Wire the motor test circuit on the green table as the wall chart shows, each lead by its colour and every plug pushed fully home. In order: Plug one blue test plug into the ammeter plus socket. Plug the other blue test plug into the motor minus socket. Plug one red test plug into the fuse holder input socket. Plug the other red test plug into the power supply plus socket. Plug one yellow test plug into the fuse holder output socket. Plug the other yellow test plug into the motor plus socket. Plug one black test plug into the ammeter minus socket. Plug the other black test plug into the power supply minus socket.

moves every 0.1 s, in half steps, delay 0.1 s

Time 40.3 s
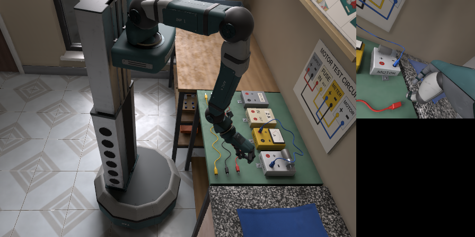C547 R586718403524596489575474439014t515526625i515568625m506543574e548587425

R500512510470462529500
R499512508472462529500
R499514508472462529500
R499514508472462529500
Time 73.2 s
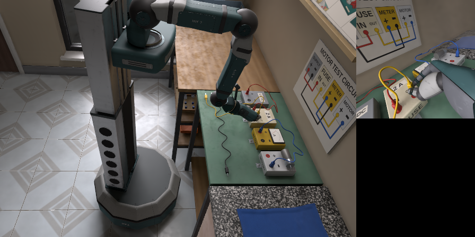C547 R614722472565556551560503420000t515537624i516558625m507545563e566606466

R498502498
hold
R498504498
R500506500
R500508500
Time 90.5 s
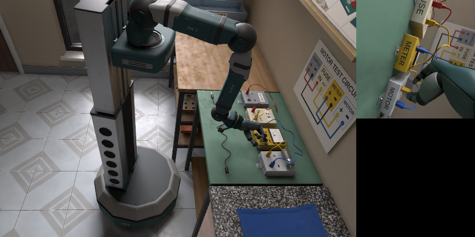C547 R609721427550544425585493553015t514526624i515567625m507543568e562608448

R402456469533526517500t501501500m500500502
R411472439535534519500m500500502
R422488417535542519500m500500502
R431504410533542517500
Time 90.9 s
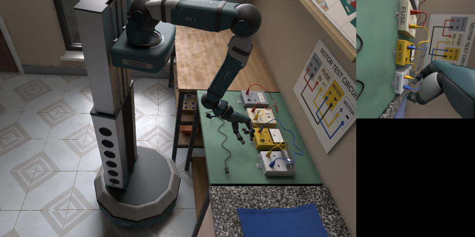C547 R587713421528568432594494533014t515526624i515567625m506543573e556587438

R440524414528540514500
R448540425524536510500
R461546445517526507500
R476540463509516507500
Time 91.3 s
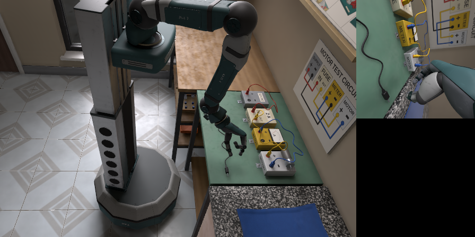C547 R576718407507581441600498509014t515526624i515567625m506543574e551586428

R487524482
hold
R498502498500502500500
hold
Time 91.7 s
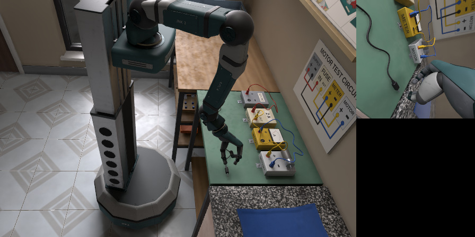C547 R573723403501583444600500502014t515526624i515567625m506543574e549589424

R500500500500500500500
hold
hold
hold
R500520500
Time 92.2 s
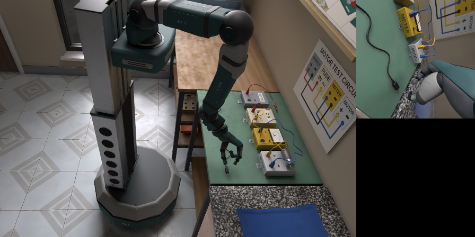C547 R573724403501583444600500501014t515526624i515567625m506543574e549589424

R500540498
R500552498
R500550500
R498540500
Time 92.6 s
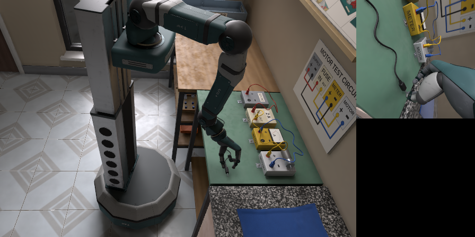C547 R572732402500583444600500501014t515526624i515567625m506543574e549596424

R498528500
R500516502
hold
hold
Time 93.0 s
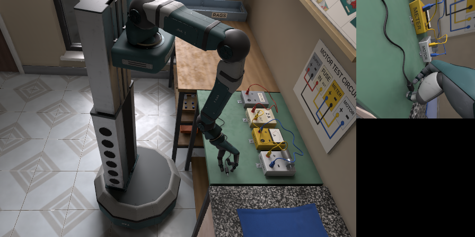C547 R572737402500583444600500501014t515526624i515567625m506543574e550603423

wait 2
Rt500505500i500495500
hold
Rt500505500i500495500
Rt500504500i500495500
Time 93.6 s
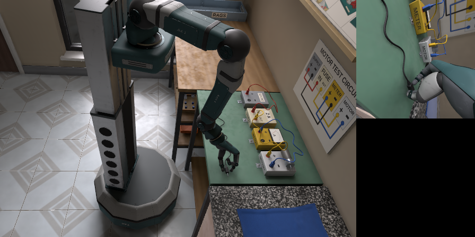C547 R572737403501583444600500501007t515531624i515563625m506543574e550603423

Rt500504500i500495500
Rt500504500i501495500
Rt500505500i501495500
Rt500506498i501494498
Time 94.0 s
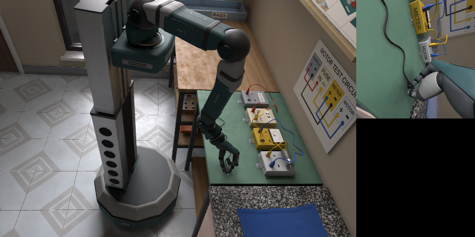C547 R572737403501583444600500501002t515534625i516559626m506543574e550603423

Rt502517494i503483493m500500497
Rt503527487i505473486
Rt503529486i505472485m500500497
Rt503529486i505471485m500500497
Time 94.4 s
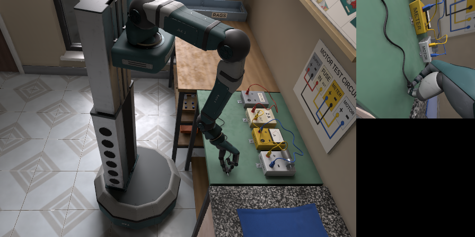C547 R572737403501583444600500501000t515536624i517557625m506543571e550603423

Rt504529487m500500497
Rm500500497
Rm500500497
R500486500502504498500
R502462500507508493500m500500497
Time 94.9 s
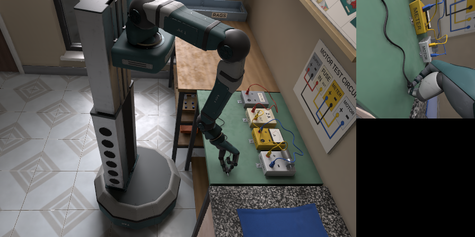C547 R572737403501583444600500501000t515536624i516557625m507543568e550603423

R507440505514516486500
R512428510521524478500m500500497
R517430518526528474500
R523438521532532469500
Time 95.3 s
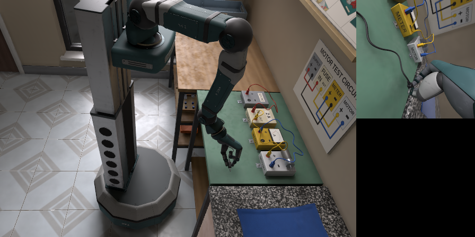C547 R574726404503588452599491490000t515536624i516557625m507544565e549593424

R526450524533532466500t505529487i505472486m500501499
R528460526535532468500
R529466528535530468500
R529470528537530468500
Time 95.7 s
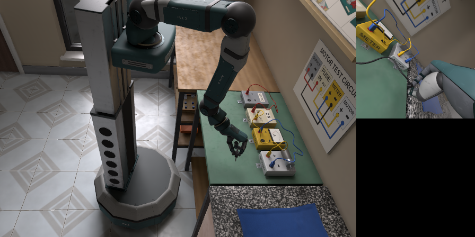C547 R579715410515595472590475464000t515536624i516557625m507544563e549584428

R529476530537528468500
R529482530537528468500
R527488528537528468500
R527492528539526467500
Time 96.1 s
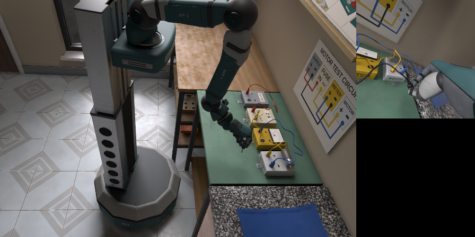C547 R586710416533594493573469439000t515536624i516557625m507545563e551582431

R529496530539526467500
R529500530541524467500
R529506530542522469500
R529510528544522469500
